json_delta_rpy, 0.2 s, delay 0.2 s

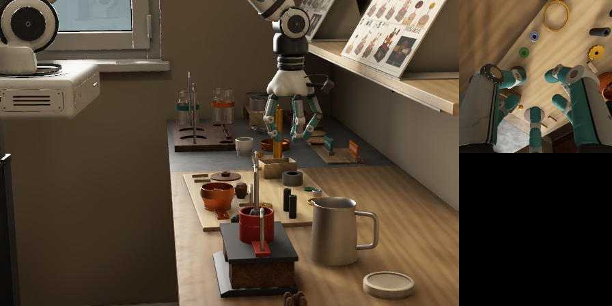R 612 128 144, 0 0 -100, -100 4 0, 54, tips 0 -35 147, 34 -11 146, 21 28 146, -21 28 146, -33 -11 146. Base. Camera 471 -1559 488, 0 97 -22, 100 0 -1

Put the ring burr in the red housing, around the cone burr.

{"arm": {"position": {"x": 2.9, "y": 15.9, "z": -14.6}, "rotation": {"roll": -0.2, "pitch": -0.1, "yaw": 0.9}, "grip": 0.35}}
